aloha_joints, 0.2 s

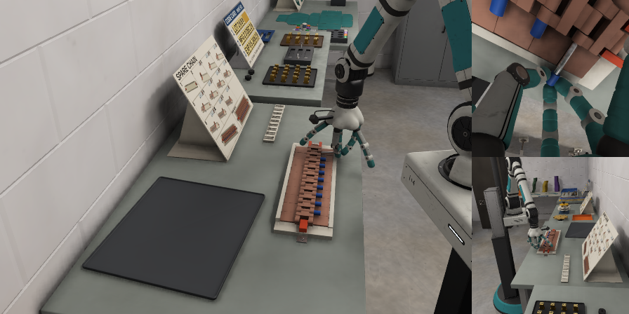R joints 72 24 124 2 31 60, 201 -408 32, 2 -1 -100, -68 -73 -1, 8, tips 0 -13 147, 107 -35 133, 7 10 148, -7 8 147, -107 -34 134. Torso joints 712. Base. Camera 632 745 703, -9 -86 -50, -99 11 -2
[1.248, 0.420, 2.161, 0.032, 0.549, 1.041, 0.05, 0.000, -0.013, 0.147, 0.107, -0.035, 0.133, 0.007, 0.010, 0.148, -0.007, 0.008, 0.147, -0.107, -0.034, 0.134, 0.712, 0.000, 0.000, 0.000]

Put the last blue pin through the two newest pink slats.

[1.242, 0.425, 2.154, 0.033, 0.550, 1.047, 0.00, 0.000, -0.009, 0.146, 0.107, -0.035, 0.134, 0.005, 0.007, 0.146, -0.005, 0.008, 0.146, -0.107, -0.034, 0.134, 0.712, 0.000, 0.000, 0.000]
